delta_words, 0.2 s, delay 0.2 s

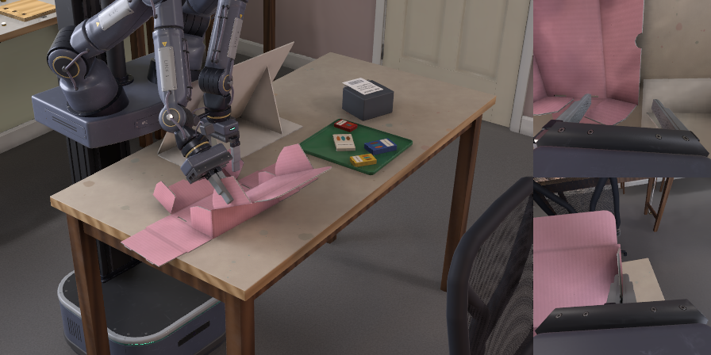R -86 959 1589, 57 62 -54, -69 0 -72, 2. L -123 1038 1911, 4 100 -6, -65 8 76, 110. Base. Camera 1897, 0 50 87, 100 0 0

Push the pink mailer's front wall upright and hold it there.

R left 3 down 9 away 1 tipaway 0 close 2 L down 2 near 2 B500500500
